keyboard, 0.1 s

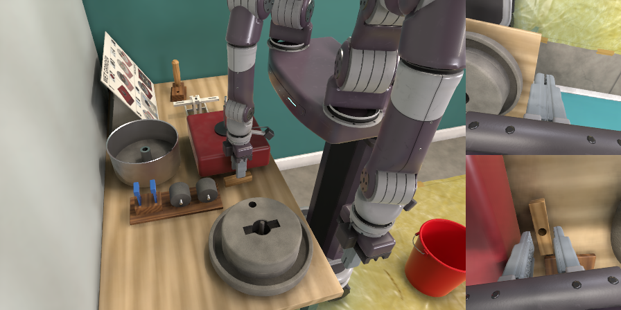R 19 702 722, 0 100 0, 33 0 -94, 30. L 234 577 339, 0 100 0, 26 0 -97, 1. Base. Camera 1499, 0 66 75, 100 0 0

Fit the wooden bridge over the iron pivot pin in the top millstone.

R> f6 w1 L> z4
